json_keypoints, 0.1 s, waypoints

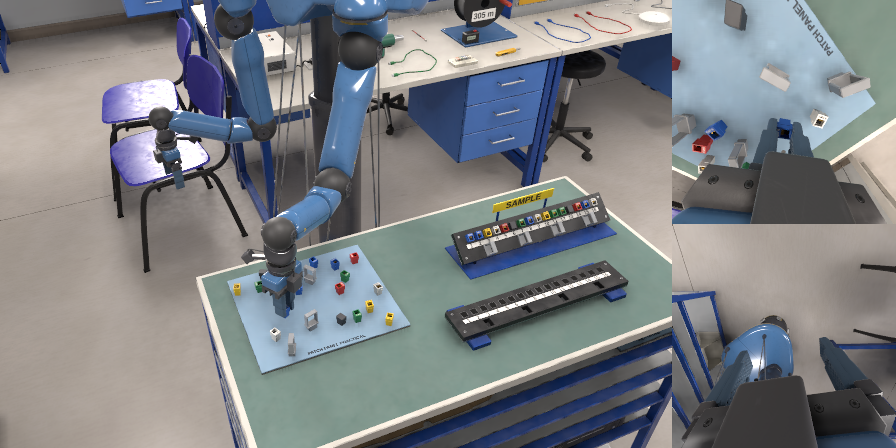R 271 -400 -7, 0 0 -100, -42 -91 0, 94. L 608 323 63, 5 1 -100, 100 -1 5, 20. Base. Camera 1399 1024 1148, -65 -44 -62, -55 84 -3
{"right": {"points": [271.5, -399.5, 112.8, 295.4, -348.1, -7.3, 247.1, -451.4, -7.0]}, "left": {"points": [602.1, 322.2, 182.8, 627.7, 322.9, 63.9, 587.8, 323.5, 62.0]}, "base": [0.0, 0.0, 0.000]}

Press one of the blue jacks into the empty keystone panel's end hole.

{"right": {"points": [271.5, -399.5, 113.2, 295.5, -348.2, -7.0, 247.2, -451.5, -6.7]}, "left": {"points": [593.8, 328.9, 196.4, 612.8, 330.9, 77.5, 592.4, 330.8, 76.0]}, "base": [0.2, 0.3, -0.001]}
